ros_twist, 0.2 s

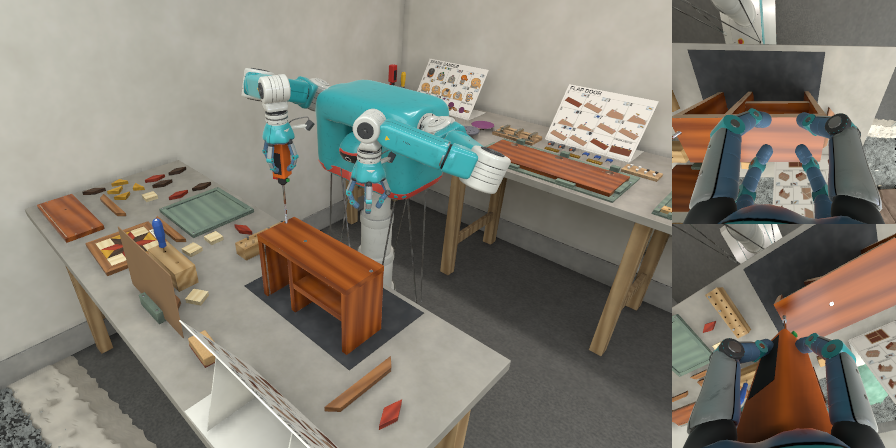R 456 35 408, -1 0 -100, 95 30 -1, 35, tips 0 -24 122, 25 0 123, 0 24 122, -23 0 122. L 372 286 349, 1 0 -100, -71 71 -1, 42, tips 0 27 123, 27 0 123, 0 -28 123, -28 0 123. Base. Camera 1190 1026 967, -59 -62 -52, -72 70 -2

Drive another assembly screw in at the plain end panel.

right_twist: {linear: {x: 0.001, y: -0.001, z: -0.026}, angular: {x: 0.00, y: 0.00, z: 0.00}}
right_gripper: {position: 0.020}
right_thumb: {thumb_x: 0.000, thumb_y: 0.000, thumb_z: 0.000}
right_index: {index_x: 0.000, index_y: 0.000, index_z: 0.000}
right_middle: {middle_x: 0.000, middle_y: 0.000, middle_z: 0.000}
right_ring: {ring_x: 0.000, ring_y: 0.000, ring_z: 0.000}
left_twist: {linear: {x: 0.000, y: 0.000, z: 0.000}, angular: {x: 0.00, y: 0.00, z: 0.00}}
left_gripper: {position: 0.041}
left_thumb: {thumb_x: 0.000, thumb_y: 0.000, thumb_z: 0.000}
left_index: {index_x: 0.000, index_y: 0.000, index_z: 0.000}
left_middle: {middle_x: 0.000, middle_y: 0.000, middle_z: 0.000}
left_ring: {ring_x: 0.000, ring_y: 0.000, ring_z: 0.000}
cmd_vel: {linear: {x: 0.000, y: 0.000}, angular: {z: 0.00}}
